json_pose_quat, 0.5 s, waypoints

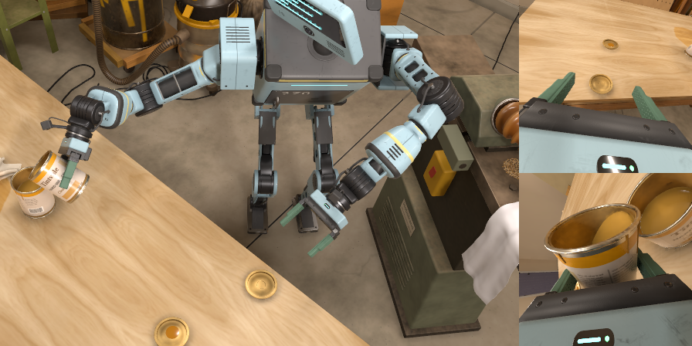R 476 -732 213, 78 -34 -53, -63 -42 -65, 90. L 666 -111 211, 49 -75 -44, -85 -53 -2, 104. Camera 1421 -355 1402, -63 10 -77, 8 99 7
{"right": {"position": [0.476, -0.732, 0.213], "rotation": [0.114, -0.699, 0.525, -0.471], "gripper": 0.090}, "left": {"position": [0.666, -0.111, 0.211], "rotation": [0.248, 0.740, -0.416, 0.467], "gripper": 0.104}}

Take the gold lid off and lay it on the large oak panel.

{"right": {"position": [0.476, -0.731, 0.217], "rotation": [0.156, -0.687, 0.546, -0.454], "gripper": 0.080}, "left": {"position": [0.666, -0.110, 0.211]}}
